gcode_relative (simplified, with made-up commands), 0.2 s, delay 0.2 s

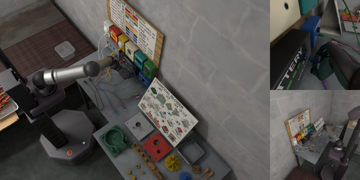R 677 -157 37, 57 -3 -82, -3 -100 2, 4, tips 16 33 106, 18 59 109, 7 45 63, -10 43 56, -22 42 50. Base. Camera 27 -1000 1634, 32 39 -87, 79 -61 1

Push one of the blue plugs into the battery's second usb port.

G91 G1 X0.0 Y0.0 Z0.0 A0.0 B0.0 C0.0 S0.0
M100 (index) 0.5 -1.0 -0.5
